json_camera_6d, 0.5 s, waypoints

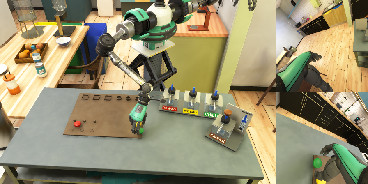R 12 192 1233, 1 77 64, -50 56 -66, 61, tips 15 8 124, 24 84 125, 6 85 125, -10 40 66, -22 39 59. L 682 -555 1477, 1 77 64, -65 -48 59, 96, tips 15 12 123, 21 -106 124, 4 -106 125, -13 -107 122, -28 -104 102. Base. Camera 985, -1 -77 -64
{"right": {"position": [0.012, 0.192, 1.233], "rotation": [0.868, 0.314, -0.384, -0.496, 0.562, -0.662], "gripper": 0.061, "thumb": [0.015, 0.008, 0.124], "index": [0.024, 0.084, 0.125], "middle": [0.006, 0.085, 0.125], "ring": [-0.010, 0.040, 0.066], "little": [-0.022, 0.039, 0.059]}, "left": {"position": [0.682, -0.555, 1.477], "rotation": [-0.763, 0.418, -0.493, -0.646, -0.481, 0.593], "gripper": 0.096, "thumb": [0.015, 0.012, 0.123], "index": [0.021, -0.106, 0.124], "middle": [0.004, -0.106, 0.125], "ring": [-0.013, -0.107, 0.122], "little": [-0.028, -0.104, 0.102]}, "base": [0.000, 0.000, 0.000]}

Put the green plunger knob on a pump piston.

{"right": {"position": [0.012, 0.204, 1.241], "rotation": [0.869, 0.312, -0.383, -0.494, 0.561, -0.664], "gripper": 0.050, "thumb": [0.015, 0.014, 0.124], "index": [0.024, 0.079, 0.125], "middle": [0.007, 0.080, 0.125], "ring": [-0.010, 0.040, 0.066], "little": [-0.021, 0.039, 0.059]}, "left": {"position": [0.682, -0.554, 1.477], "rotation": [-0.763, 0.418, -0.493, -0.646, -0.481, 0.592], "gripper": 0.096, "thumb": [0.015, 0.012, 0.123], "index": [0.021, -0.106, 0.124], "middle": [0.004, -0.106, 0.125], "ring": [-0.013, -0.107, 0.122], "little": [-0.028, -0.104, 0.102]}, "base": [0.000, 0.000, 0.000]}
